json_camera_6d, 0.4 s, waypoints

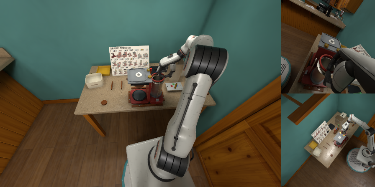R 184 -127 820, -3 73 68, -98 -15 11, 0, tips 24 55 154, 26 76 156, 9 64 89, -14 61 79, -31 59 72. Base. Camera 786, 0 -64 -77
{"arm": {"position": [0.184, -0.127, 0.820], "rotation": [-0.182, 0.668, -0.721, -0.983, -0.147, 0.112], "gripper": 0.000, "thumb": [0.024, 0.055, 0.154], "index": [0.026, 0.076, 0.156], "middle": [0.009, 0.064, 0.089], "ring": [-0.014, 0.061, 0.079], "little": [-0.031, 0.059, 0.072]}, "base": [0.000, 0.000, 0.000]}

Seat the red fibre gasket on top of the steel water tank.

{"arm": {"position": [0.184, -0.123, 0.825], "rotation": [-0.186, 0.675, -0.714, -0.983, -0.129, 0.134], "gripper": 0.001, "thumb": [0.025, 0.059, 0.152], "index": [0.027, 0.071, 0.153], "middle": [0.009, 0.064, 0.090], "ring": [-0.014, 0.062, 0.079], "little": [-0.030, 0.059, 0.072]}, "base": [0.000, 0.000, 0.000]}
